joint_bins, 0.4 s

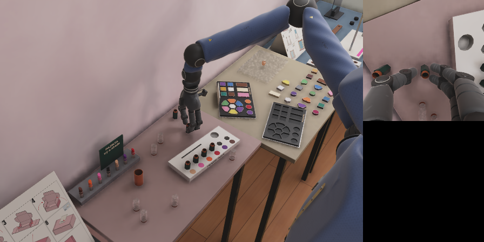R joints 113 43 -125 103 -67 13 -6, 761 -306 42, -3 3 -100, -90 44 4, 29, tips 0 -26 177, 15 25 178, -15 25 178. Torso joints 621. Camera 105 819 1211, 39 -64 -66, -83 -56 4

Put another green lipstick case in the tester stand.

128 128 128 128 128 128 128 31 128 133 128 128 125 128 128 124 128 128
